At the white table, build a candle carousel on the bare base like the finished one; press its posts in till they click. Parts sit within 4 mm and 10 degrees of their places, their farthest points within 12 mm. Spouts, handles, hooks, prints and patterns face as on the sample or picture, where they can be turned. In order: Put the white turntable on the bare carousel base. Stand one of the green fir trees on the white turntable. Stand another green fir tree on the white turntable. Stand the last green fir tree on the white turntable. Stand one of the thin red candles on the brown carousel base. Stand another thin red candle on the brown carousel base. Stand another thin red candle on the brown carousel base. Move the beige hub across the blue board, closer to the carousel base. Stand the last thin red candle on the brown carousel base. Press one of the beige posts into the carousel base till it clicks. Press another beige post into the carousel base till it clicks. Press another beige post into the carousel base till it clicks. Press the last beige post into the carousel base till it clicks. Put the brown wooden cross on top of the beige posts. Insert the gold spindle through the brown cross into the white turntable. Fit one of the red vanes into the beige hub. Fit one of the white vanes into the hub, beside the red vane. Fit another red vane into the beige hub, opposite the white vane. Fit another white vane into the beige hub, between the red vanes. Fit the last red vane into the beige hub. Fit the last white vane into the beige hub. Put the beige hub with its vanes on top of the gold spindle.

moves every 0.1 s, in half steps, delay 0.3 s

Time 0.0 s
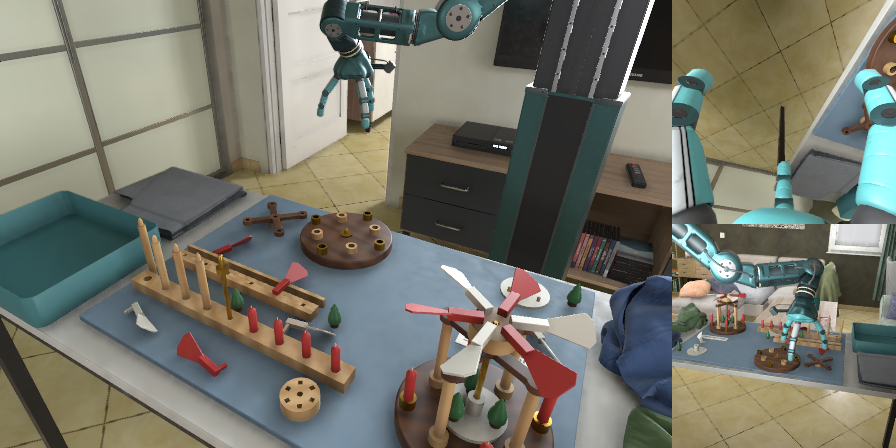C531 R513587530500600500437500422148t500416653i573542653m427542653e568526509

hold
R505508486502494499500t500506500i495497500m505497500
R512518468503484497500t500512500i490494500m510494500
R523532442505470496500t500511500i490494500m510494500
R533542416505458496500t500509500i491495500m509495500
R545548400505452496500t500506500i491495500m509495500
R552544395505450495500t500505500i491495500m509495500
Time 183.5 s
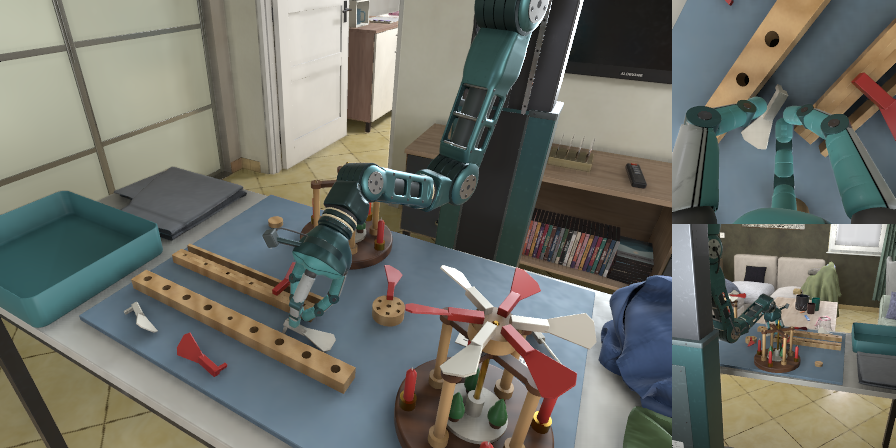C531 R489631387470594482531527591014t500471652i507504652m493504652e561598453

hold
hold
Rt500510500
Rt500517499
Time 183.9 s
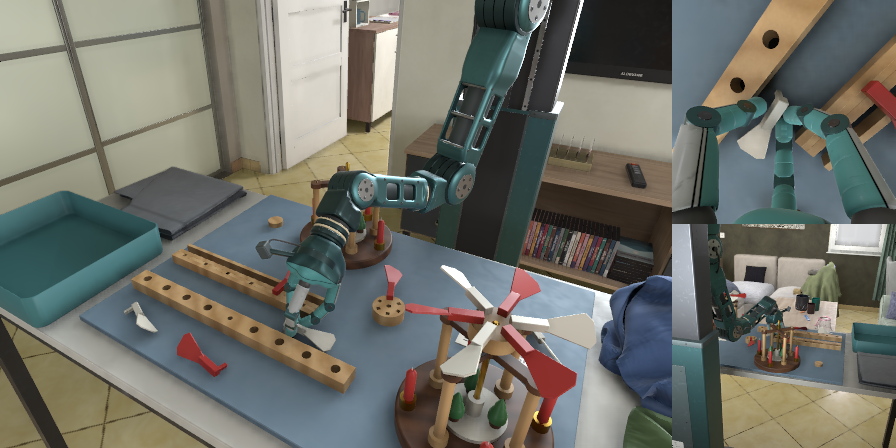C531 R488634386471594483531527591014t500471652i507504652m493504652e561598453

Rt500518498
Rt500519496i498499499m502499499
Rt500522494i496498498m504498498
Rt500523492i494496497m506497497
Rt500523491i492495496m508496496
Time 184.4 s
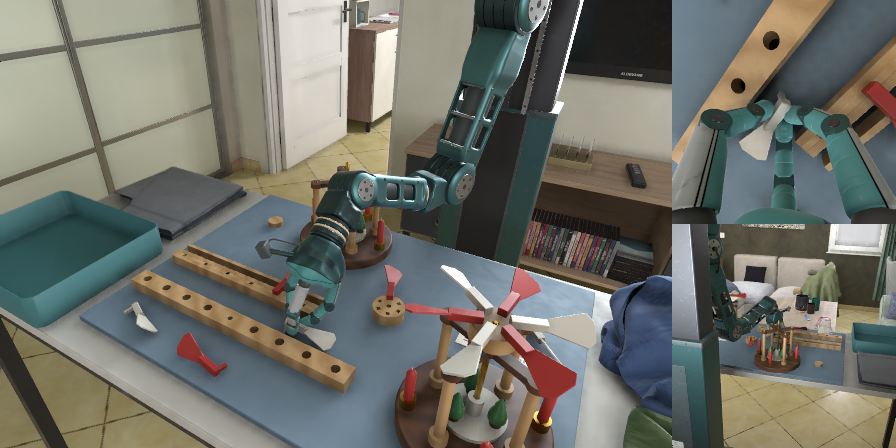C531 R488634386471594482531527591009t500480654i508504652m492504652e561598453

Ri490494494m510494494
Ri488493493m511494493
Ri487492492m512493492
hold
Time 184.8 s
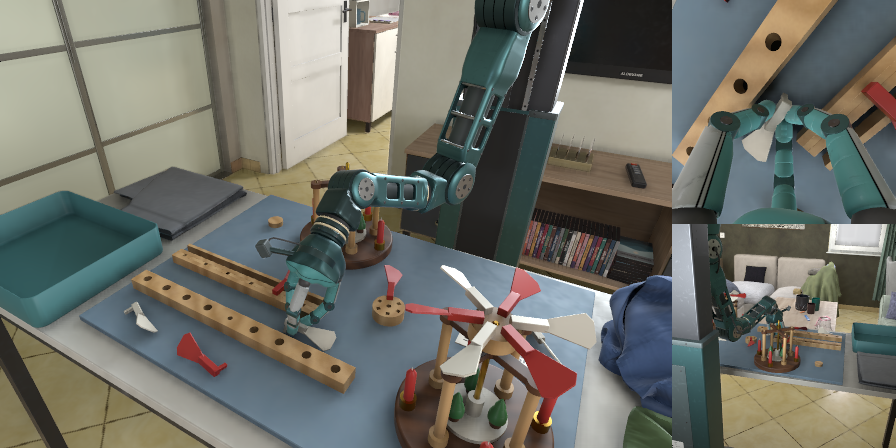C531 R488633386470594482531527591008t500481656i508504652m493504652e561598453

hold
R507486502503498497500t500510496i499499500m499501501
R515468502503494495500t500522489i486492491m514492491
R536456503506484492500t500534480i472484477m527484478
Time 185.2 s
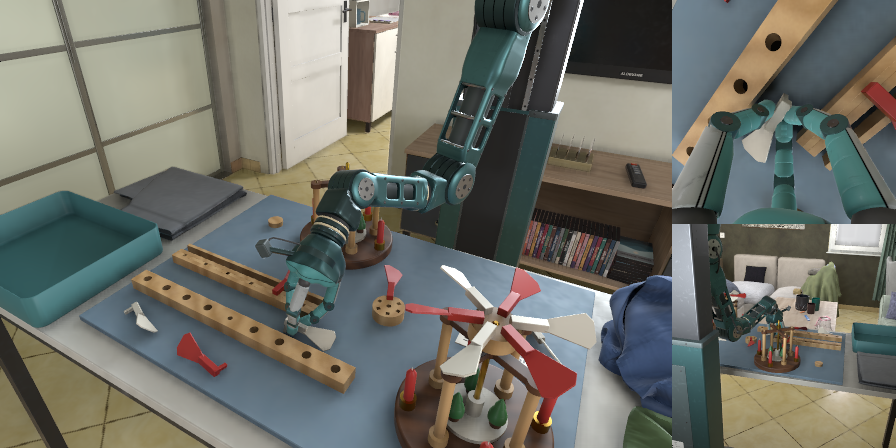C531 R488633386470594482531528591007t500481656i507504652m493504652e561598453

R563460510509474487500t500543470i463479462m536479463
R588470517512464484500t500542471i465480464m535480465
R602482524512458482500i466480465
R607488529511454480500i466480466
